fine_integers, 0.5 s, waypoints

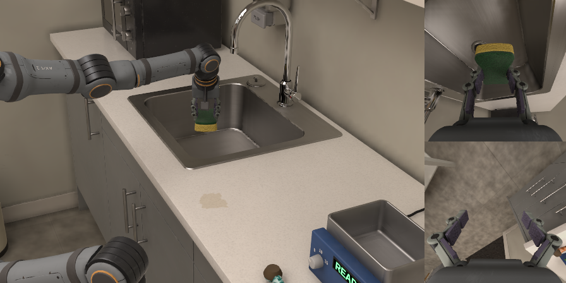R 641 -215 1003, 0 0 -100, 0 100 0, 106. L 373 810 957, -13 35 -93, -94 -35 0, 45. Camera 991 -800 1772, -31 83 -46, 94 35 0
64081,-21521,100291,7,-31398,25,10595,37266,81042,95688,-23778,16454,4611,4518

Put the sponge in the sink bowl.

64081,-21519,95291,1,-31399,10,10593,37265,81043,90688,-23782,16456,4614,4330
